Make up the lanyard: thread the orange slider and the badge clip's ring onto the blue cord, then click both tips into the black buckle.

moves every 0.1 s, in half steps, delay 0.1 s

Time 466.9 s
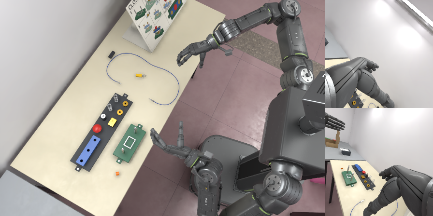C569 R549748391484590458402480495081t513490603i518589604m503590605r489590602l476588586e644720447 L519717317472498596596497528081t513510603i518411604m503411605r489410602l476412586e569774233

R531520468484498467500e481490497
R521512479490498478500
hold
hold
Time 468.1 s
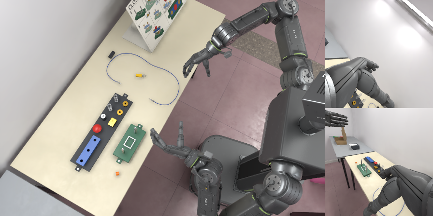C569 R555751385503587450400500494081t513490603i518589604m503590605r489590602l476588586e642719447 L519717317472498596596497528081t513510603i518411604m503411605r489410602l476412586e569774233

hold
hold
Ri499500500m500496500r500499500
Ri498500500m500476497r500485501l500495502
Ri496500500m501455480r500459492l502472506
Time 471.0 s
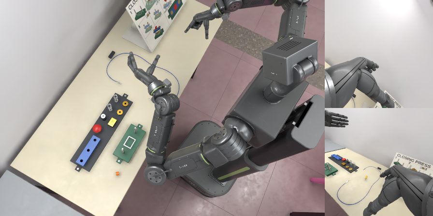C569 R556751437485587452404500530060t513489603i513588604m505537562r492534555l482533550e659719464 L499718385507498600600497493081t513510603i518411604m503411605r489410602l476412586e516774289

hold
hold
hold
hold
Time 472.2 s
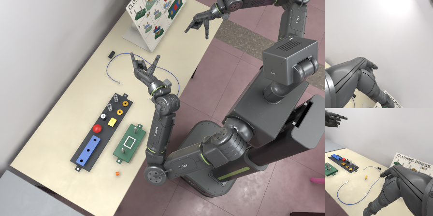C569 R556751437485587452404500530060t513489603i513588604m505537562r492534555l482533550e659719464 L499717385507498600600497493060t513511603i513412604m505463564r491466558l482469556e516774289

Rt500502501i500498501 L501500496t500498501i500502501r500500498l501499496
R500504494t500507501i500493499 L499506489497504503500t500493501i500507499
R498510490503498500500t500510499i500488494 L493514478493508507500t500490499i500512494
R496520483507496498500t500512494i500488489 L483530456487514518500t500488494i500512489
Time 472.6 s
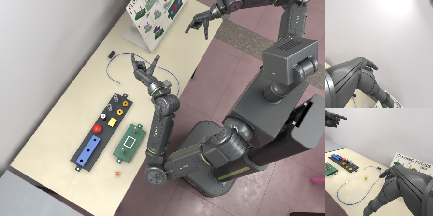C569 R556752436485587452404500530054t513493604i513582605m505537562r492534555l482533550e659719464 L499718384508499600600497492054t513507604i513418605m506463562r491466555l482468550e516773288

R494530476513496498500i500489488 L474546434479522527500i500511488
R491542468515494498500i500490492 L468558418474528533500i500510492
R489550461517494496500i501490496 L467562411471530533500i501510496
R488554460517492496500t499496490i501491499 L470558417472530531500t499504490i501509499e545344366
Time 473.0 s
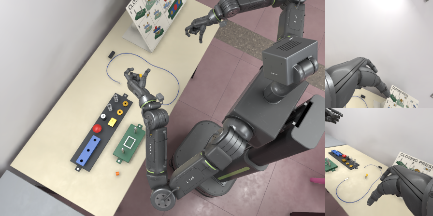C569 R555757433488590458404499527031t513508607i513566592m505537562r492534555l482533550e656719464 L495727373520514597597510478031t513492607i513434592m506463562r491466555l482468550e521764265

R488552462515492498500t499500488i502488500 L475550429475528531500t499500488i501505500e539378411
R490552467515492498500t500508491i501495500 L474546436478526528500t500492491i500503500e533454457
R488556465518492498500t501511494i501495500 L469552430475526531500t501489494e536526481
R486562458521492497500t501510497 L470560420472532534500t501490497
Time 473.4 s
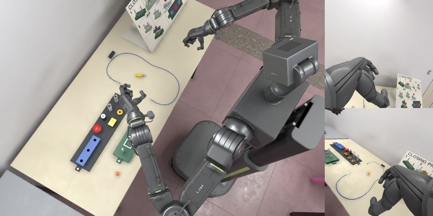C569 R553767427491594466402499522023t513511592i515556591m505537562r492534555l482533550e650720466 L490737361531533589589522461025t513489592i514441591m506463562r491466555l482468550e529744247

R486566453522492496500t501510499 L474566409471536538500t500497500i500502500
R484568451522490496500t501510500 L473568407470540540500t500496499i502508497m500500498r500500499l500499499
R486568453522490496500t500502500i500497499e424518502 L472570408467538540500t500501500i500500501m500501500r501500500l500499500
R486570453521490497500t500504498i501491496m500500499r500500499l500500499e416522495 L471572410467538540500t500498499i499500500
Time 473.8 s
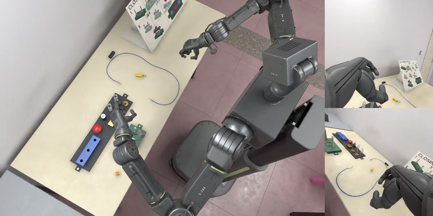C569 R549780419496598480401499516009t514523591i515553591m505537562r492534555l482533550e635723467 L483751343538558572571531437015t514482590i515446590m506463561r492466555l482467549e534757248

R486570453521492497500t500499500i499500500m500500501r500500501l500499500 L471572410467538540500t500498500i499496501m500500501r500500501l500500501
R486572453522490496500t500503500m500500501r500500501 L471572410465538539500
R486570455521492497500t500505499i500498500m500500499r500500499l501500500 L472574408464536540500e487474494
R488570460518492498500t500500501i500502501m500500499r499500500l500501500 L471574410464536540500e485450484
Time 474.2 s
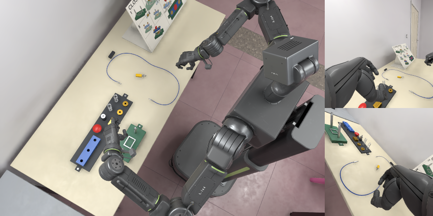C569 R547791412499600491401500511007t514524590i515552591m505537563r492534556l482532550e625727466 L478762328537576554551532420015t514480590i514442591m506463562r492466556l482467550e534757249

R493568469515494498500t500500501m500500501 L472574408464536540500e485432478
R497564479t500499501m500500501r500500501l500500501 L474572409464536540500e486424480
R499558489506498500500 L474574409464536540500e485432487
R501552496 L472574411464536540500e488444492
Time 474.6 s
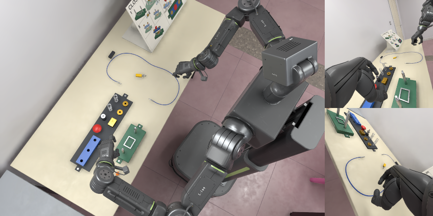C569 R545804407500600500400500508007t514526591i515553592m505537563r492534556l482533550e613736462 L472777310524593528523522405015t514480590i514442591m506463562r492466556l482467550e532745245

R503542500 L474576412464536540500e489464498
R503530500 L475576416467534537500
R503516500 L480582429472528531500
L487586448479520524500
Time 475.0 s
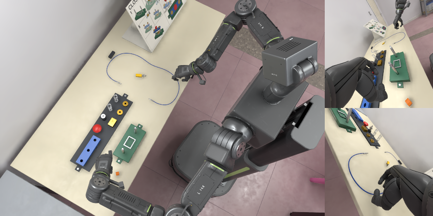C569 R545810407500600500400500507007t514526591i515553592m505537562r492534556l482533550e613739462 L467789296508599508502508400015t514480590i514442591m506463562r492466556l482467550e531741245

L494588471485512514500e484490509
L498586487e481490512
L501572496e482500514
L501554499
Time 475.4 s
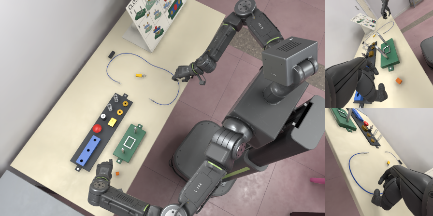C569 R545810407500600500400500507007t514526591i515553592m505537562r492534556l482533550e613740461 L465806291501600500495500400015t514480590i514442591m506463562r492466556l482467550e528741246

L503532500
hold
hold
hold
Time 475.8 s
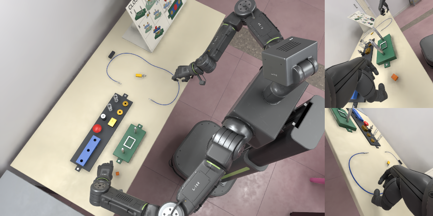C569 R545810407500600500400500507007t514526591i515553592m505537562r492534556l482533550e613740461 L465811291500600500495500400015t514480590i514442591m506463562r492466556l482467550e527742247

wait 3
R503500503 L506496500
L507494501
hold
hold
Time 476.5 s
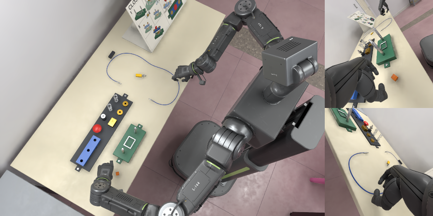C569 R545810407500600500400500507007t514526591i515553592m505537562r492534556l482533550e613740462 L465810291500600500495500400015t514480590i514442591m506463562r492466556l482467550e528742247

hold
R502508494 L508506500501492501500
R501518487 L518514500500484500500
R500534476500502500500 L528526501500470500500
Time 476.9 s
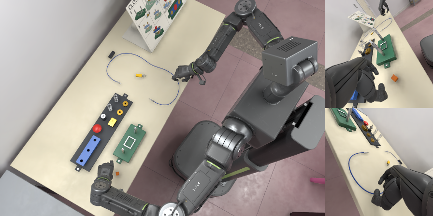C569 R545811407500600500400500507007t514526591i515553592m505537562r492534556l482533550e612741461 L466811291500600500497500400015t514480590i514442591m506463562r492466556l482467550e529743246

R500546473e473534482 L534534501499462501500
R500550479 L530542500500466503500
R501546487 L521542500501476501500
R501536493 L513538501e506510500
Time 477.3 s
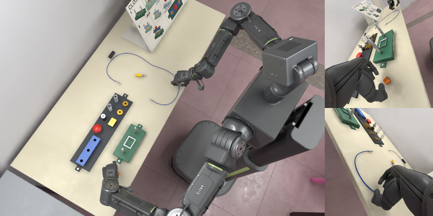C569 R545819403500600500400500508007t514526591i515553592m505537562r492534556l482533550e609747458 L470817291500600500516500401015t514480590i514442591m506463562r492466556l482467550e536746243

R501526499 L507530501
R503516500 L504518501
hold
hold
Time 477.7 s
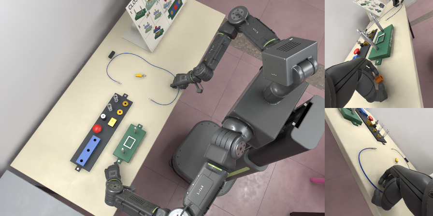C569 R545823402500600500400500508006t514526590i515553591m505537562r492534556l482533550e609749457 L471822291500600501520501402015t514480590i514442591m506463562r492466556l482467550e536747243

hold
Ri499500501
Li500499501
hold
Rt501500501 L501500501
Rt501500500
Rt501503499i500498500m500500499r500500499l500500499
Rt501505498i501495499m500500497r500500497l500500498 Li499498501
R503504500500502500500t501506498i501494498l501500498
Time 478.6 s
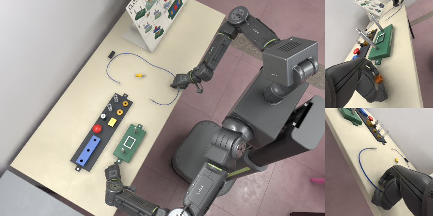C569 R545823402500600500400500508006t514526590i515553591m505537562r492534556l482533550e609749457 L471822291500600501520501402015t514480590i514442591m506463562r492466556l482467550e535747243

Rm500500497l501500498
Rt500498502i500500502m500500502r500500502l500500501 Lt501498500i500501501
Rt499500502i500499503m500500503 Lt501495500i501504501
Rt499501502i500498503
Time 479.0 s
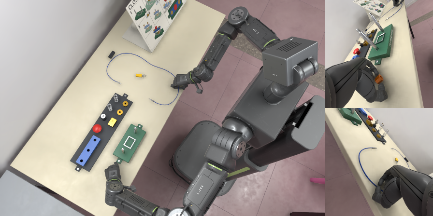C569 R545823402500600500400500509000t515531588i516548589m505536559r492534554l482533548e609750457 L471822291500600501520501402014t514480590i514442591m506463562r492466556l482467550e535747243

Rt499503501i500497502 Li500505500
Rt500504501i500497501 Lt500498500i500505500
Ri500496501 Li500505500
Rt500504500 Lt500498500i501504500
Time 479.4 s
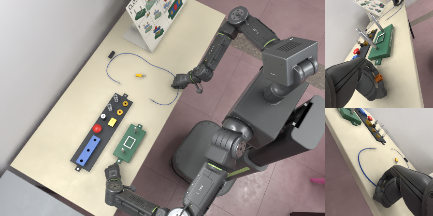C569 R544823402500600500400500509000t514533590i516546591m505536562r492534555l482533550e609750457 L471822291500600501520501402007t515475590i515447591m506463562r492466556l482467550e535747243

Ri500496500 Lt500500499i500501500
Rt500504500 Lt500497498i500503498m500500498r500500498l500500498
R504506501t500505499i501495499 Lt501494497i501506497m500500497
Rt501503498i501497499 Lt501493497r500500497l501500498
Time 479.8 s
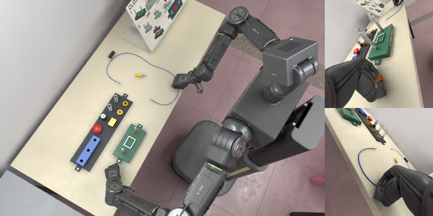C569 R545822402500600500400500509000t514535591i516545592m505536562r492534555l482533550e609750457 L471822291500600501520501402005t515474590i515449591m506463561r492466555l482467549e535747243

Rt501506496i501494497m500500498r500500498l500500498 Lt501493497i501507497m500500497l501500498
Rt501509494i501491495m500500497l501500498 Lr500500498
Rr500500497 Li501507497m500500497r500500498l500500498
Rm500500497l501501498 Lr500500498l500500498
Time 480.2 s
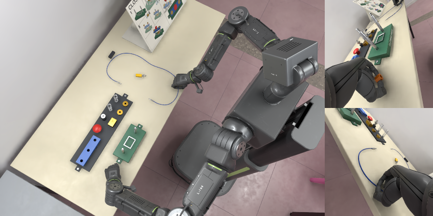C569 R545823402500600500400500509000t515535591i517544591m505537560r492534554l482533548e609750457 L471823291500600501520501402004t515473589i515450590m506463558r492467552l482467547e535747243

Rr500500498 Lm500500497r500500498
Rm500500497r500500498l500500498
Ri497493496r500500498l500500498 Lm500500498r500500498l500499498
Rm500500497r500500498
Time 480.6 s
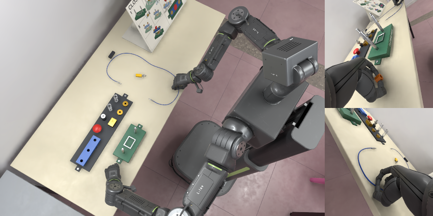C569 R545823402500600500400500509000t516534590i520543591m505537556r492534551l482533546e609750457 L471823291500600501520501402004t515473589i515450591m506463555r492467550l482466545e535747243

R504504498r500500498l500500498 L503490500m500499498r500499498
R504500498500498500500m500500498r500500498 L503476500
R504492498m500501498r500501498l500501499 L504450498501498499500
R503482500497496500500l500501499 L508422500502496494500r500499499l500499499
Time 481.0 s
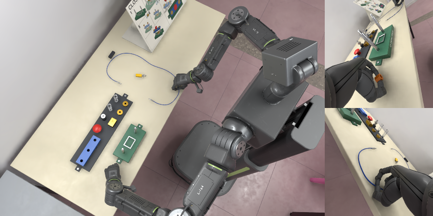C569 R545822402500600500400500509000t517534591i521543591m505537554r492534548l482534544e609749458 L471819291500600501520501402005t515473589i515450591m506462553r492466548l482466544e536746242

R501466501496496499500i496494496 L514398502506494490500e530502484
R500452503493494499500r499501499l500501499 L523384502510490485500
R500440503490494499500e508452515 L530378505514488481500
R497426503489492498500e509442516 L535378512518486476500t500493498r499499500
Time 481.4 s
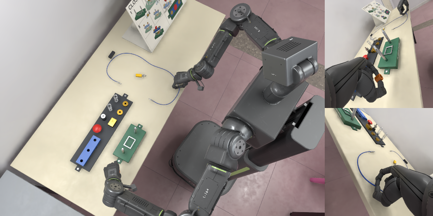C569 R545817402500600497400501506000t516534591i520543592m505538553r492535547l482535543e610746459 L474804292506600505524504403005t515473589i515450591m506462553r492465547l482465543e541747240

R496414504486490498500r500501499e514432518 L541388529521484473500
R496402504484488497500e515420516 L551404551524482467500
R496392504483486498500 L559428572526482464500
R495384503481484497500 L563450588528480463500
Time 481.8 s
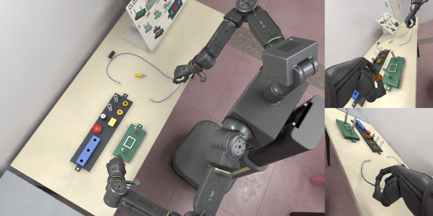C569 R544802402502599489400502500000t516534591i520543592m505538553r491536547l482535542e612735462 L481785298520596518535510407005t514473590i515450591m506462553r491464547l482465543e546747238

R493380505480484498500 L565468598528480463500e512528505
R492378503479484497500 L567476602529480464500
R490378505479484497500 L567482605529480464500
R490378505477484496500 L566484607529480464500
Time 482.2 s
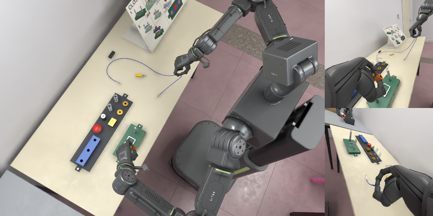C569 R542779403506597477401503489000t516534591i520543592m505538553r491536547l482535542e618717464 L494779317538584538550516415005t514473590i515450591m506462553r491464547l482465543e548752238

R486384506477482496500 L564490608529478464500
R481392507474482496500 L563496610529478464500e493506505
R475402507474480496500 L559506611528480466500
R469412507473480497500 L556516612526480464500
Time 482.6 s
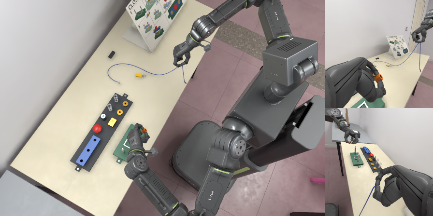C569 R539762404511594466402504480000t516534591i520543592m505538553r491536547l482535542e620712464 L503778334547570554562517423005t514473590i515450591m506462553r491464547l482465543e548753239

R468426509474480496500 L552526613526480467500
R468440509476482497500e468514493 L546536613526480467500
R469454507479484497500 L542544612525480469500
R471466506481486497500 L536552610522480469500
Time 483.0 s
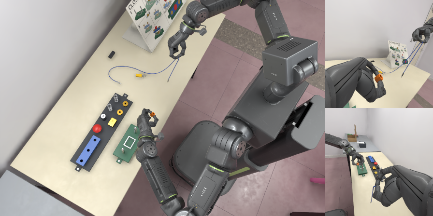C569 R533749405518587454406502467000t516534591i520543592m505538553r491536547l482535542e615714463 L512783356553548570574514434005t514473590i515450591m506462553r491464547l482465543e539756244

R475478507484488497500 L535556608521482470500
R479488505487492499500 L533558610521482473500t502493498
R486492504492494500500 L535560611521482473500
R493496502 L535560611521484473500
